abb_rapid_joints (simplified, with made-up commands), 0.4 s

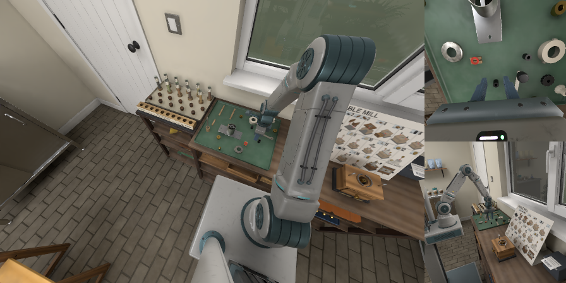R joints -11 38 1 118 -1 25 -74, 492 86 60, -1 0 -100, 100 -6 -1, 36. Torso joints 540. Base. Camera -14 174 755, 47 18 -87, 35 -94 0
MoveAbsJ [-10.9,38.0,0.5,117.7,-1.0,24.9,-74.4], v10, fine, tool0;
g_MoveTo 36.5;
Set_torso [540.4];
Set_base [0.0,0.0,0.0];

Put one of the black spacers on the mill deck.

MoveAbsJ [-7.9,40.3,0.2,118.5,-0.8,21.8,-77.8], v100, fine, tool0;
Set_torso [539.6];
